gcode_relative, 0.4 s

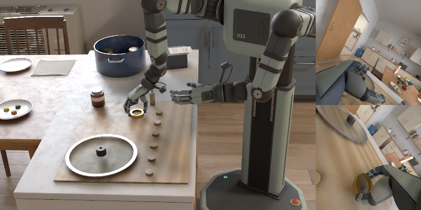R 388 -367 828, 1 -1 -100, 74 -67 1, 50, tips 12 10 104, 20 73 105, 5 72 105, -8 34 53. L 488 -86 1053, -17 -98 -14, -98 17 -1, 71, tips 13 2 104, 18 -81 105, 3 -81 105, -11 -82 102. Base. Camera 1677 671 1792, -71 -51 -49, -56 82 -5

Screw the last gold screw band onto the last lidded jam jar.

T1 G91 G1 X0.0 Y-29.7 Z32.0 A-1.0 B-1.2 C11.1 S35.0
T1 M100 (thumb) 0.8 0.6 -1.5
T1 M100 (index) -0.2 -2.3 -1.1
T1 M100 (middle) 0.3 -2.4 -1.2
T1 M100 (ring) 0.0 0.0 -1.6
T2 G91 G1 X0.2 Y0.4 Z-0.1
